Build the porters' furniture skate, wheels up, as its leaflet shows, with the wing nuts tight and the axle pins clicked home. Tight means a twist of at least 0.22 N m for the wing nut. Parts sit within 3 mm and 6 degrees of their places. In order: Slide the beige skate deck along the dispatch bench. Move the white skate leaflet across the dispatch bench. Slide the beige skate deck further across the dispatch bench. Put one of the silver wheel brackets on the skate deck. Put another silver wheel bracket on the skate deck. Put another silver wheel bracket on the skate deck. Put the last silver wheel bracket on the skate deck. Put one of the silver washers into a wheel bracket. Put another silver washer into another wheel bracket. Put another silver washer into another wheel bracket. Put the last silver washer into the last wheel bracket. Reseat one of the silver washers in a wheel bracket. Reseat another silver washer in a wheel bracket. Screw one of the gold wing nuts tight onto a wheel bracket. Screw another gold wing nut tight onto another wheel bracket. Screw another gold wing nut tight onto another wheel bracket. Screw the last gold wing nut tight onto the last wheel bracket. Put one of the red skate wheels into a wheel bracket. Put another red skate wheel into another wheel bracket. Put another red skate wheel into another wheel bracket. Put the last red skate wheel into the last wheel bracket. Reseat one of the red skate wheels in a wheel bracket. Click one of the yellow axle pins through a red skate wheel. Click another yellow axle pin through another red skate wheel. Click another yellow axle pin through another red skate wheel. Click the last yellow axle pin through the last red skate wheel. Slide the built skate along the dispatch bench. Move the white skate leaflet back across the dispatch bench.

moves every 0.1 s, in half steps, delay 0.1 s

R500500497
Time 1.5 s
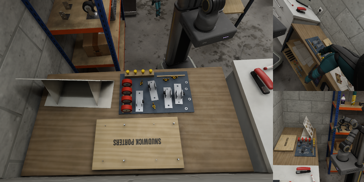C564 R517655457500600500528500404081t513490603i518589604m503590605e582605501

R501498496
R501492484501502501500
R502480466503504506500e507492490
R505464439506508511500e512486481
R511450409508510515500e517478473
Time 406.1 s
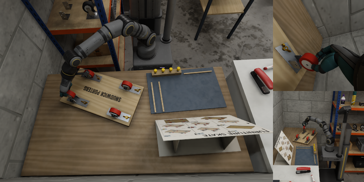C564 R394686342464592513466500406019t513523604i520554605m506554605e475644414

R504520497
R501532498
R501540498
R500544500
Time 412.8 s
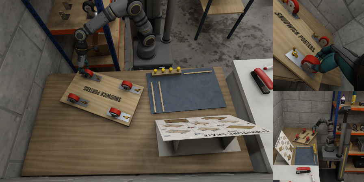C564 R410699384500600501465501406019t513524604i520555605m505555605e486632437

Rt504537481i497481492m499480490e506500485
Rt505537480i497480492m500479490e508502480
Re510502476
Rt505537480e509502473
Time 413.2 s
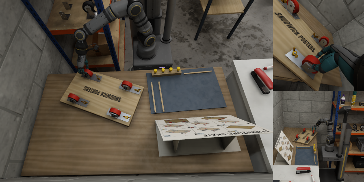C564 R409700384500600501466501406018t513525604i517555605m504554605e487632435

Re511502470
Re510504467
Re512506464
Re513508457
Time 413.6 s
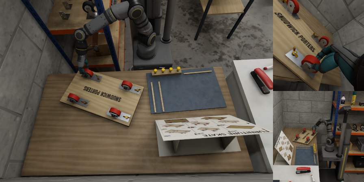C564 R410700384500600500465501406018t513524604i517554605m508554605e488633430

Re514512451
Re516516443
R501500498500500500500e517522432
Re517528423
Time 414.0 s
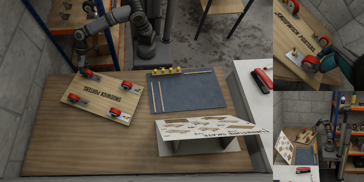C564 R410700384500600500465501406018t513524604i517554605m508554605e490635422

Re516538414
Rt502529487i500485494m497484493e514544413
Rt500511497i500495499m499494498
Rt500499500i499500500m501500500
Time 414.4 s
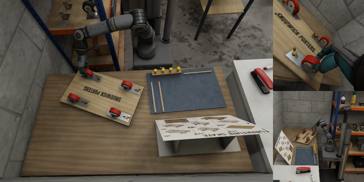C564 R410699384501600500465501406018t513524604i518555605m507554605e492638413

Rt500499500i499501500m501501500
Rt500499500i499502500m501502500
Rt500499500i499503500m500502500
R498496499t500495500i500506500m500505500
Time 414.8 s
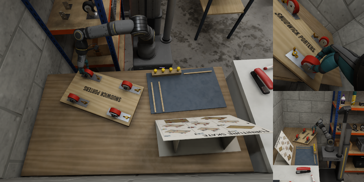C564 R410699384500600500466500406023t513521605i518557605m508557606e493641408

R498478499t500489499i501511500m500510499
R504456500t500490500i502511500m499510500
R537446499503500508500t500494500i502506500m499506500
R576450501506500514500m499502500e601478523
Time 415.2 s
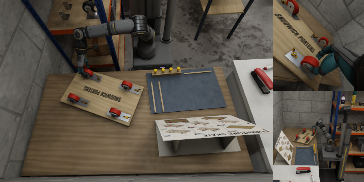C564 R410696384500600500465500406043t512512604i519567605m507567605e495640410

R620468499509500523500e656500505
R650484502511502526500m499500500e694536486
R671492501513502532500e721574482
R682492501511502535500
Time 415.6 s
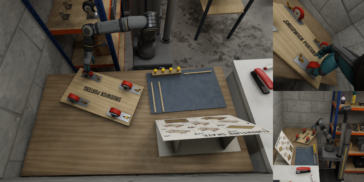C564 R423692384491600504465501406045t512510604i520568605m506567605e511640410

R686492502513500536500
R689494502513500536500
R688498503513500536500
R686500502513500536500
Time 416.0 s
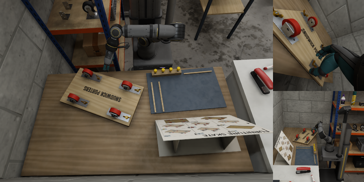C564 R453691384471595512464501407045t512510604i520568605m505567605e553665414

R685502504513500536500
R685502504514502534500e573696633
R685504504514502534500e541658655
R683506503514504534500e517612667
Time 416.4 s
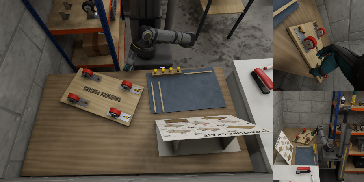C564 R478690385455588517464500407045t512510604i520568605m505567605e567688427

R682510502514504534500e500570665
R676518504514504534500e487534651
R643544503510502528500e480536616
R598568502506500519500e476552576
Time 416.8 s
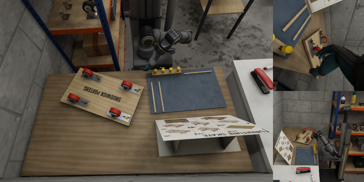C564 R505691385441577524463501407045t512510604i520568605m505567605e569703451

R554566501503500511500e481554537
hold
hold
hold
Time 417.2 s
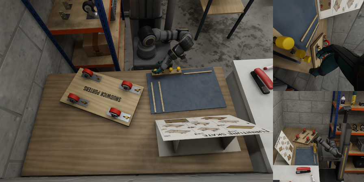C564 R517700385434571527462500407045t512510604i520568605m505567605e566710461

R498502499
hold
R496502498t500503500i500498500m500498500
R499512497t500505500i500495500m500495500
R502522496t500505500i500495500m500495500e494524499
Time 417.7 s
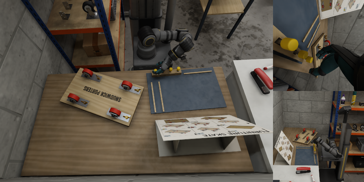C564 R518701386434571527462500407044t512511604i520568605m505567605e565711461

R501530498t500505500i500495500m500495500e490532502
R499532497t500504500i500495500m500495500e489534503
R498526499t500504500i500495500m500495500e491522504
Rt500504500i500495500m500495500e495510504
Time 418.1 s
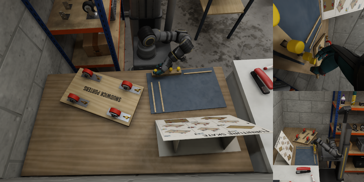C564 R518705385434571527462500407032t513517605i520561605m505561605e564714461

Rt500504500i500495500m500495500
Rt500504500i500495500m500495500
Rt500505500i500495500m500495500
Rt500505500i500495500m500495500
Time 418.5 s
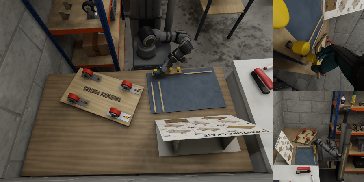C564 R518707385434571527462500407020t513522605i520554605m505554605e564716462

Rt500505500i500495500m500495500
Rt500502499i500499499m500499499
Rt500506498i499497499m500498498
Rt501511497i499496498m500496497
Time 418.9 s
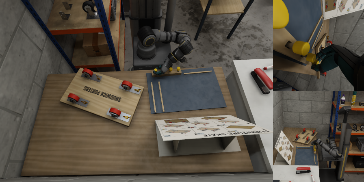C564 R518707385434571527462500407016t513523605i520552606m505551606e564716462

Rt501512497i499495498m500495498
Ri499494498
hold
Rm499494498
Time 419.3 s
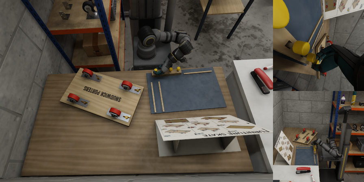C564 R518707385435571527462500407014t513525604i520552605m506551605e564716462

hold
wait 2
R497500496
hold
hold
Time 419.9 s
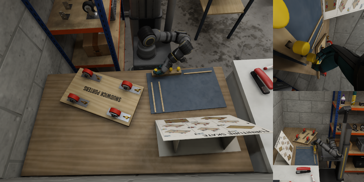C564 R518707385435571527462500407014t513525604i520552605m505551605e564716462

R496500498
hold
hold
hold
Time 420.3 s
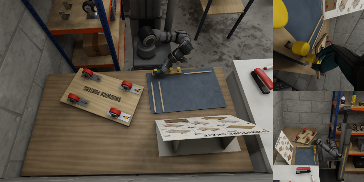C564 R518707385435571527462500407014t513525604i520552605m505551605e564715462

R498480499
R496460500499500497500t500509498i499495499m500496498e512464495
R484442501499506493500t500508498i500496499e521434491
R462438503497518485500m500497499e524404483
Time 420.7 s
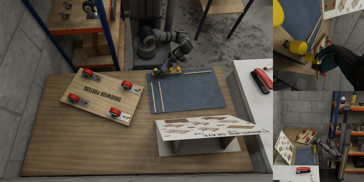C564 R518705385435571527462500407014t513525604i520552605m505551605e564714461

R421450508493540469500t500507498e528386456
R381468517491562452500i499497499
R350484523486578441500
R335494527482586434500
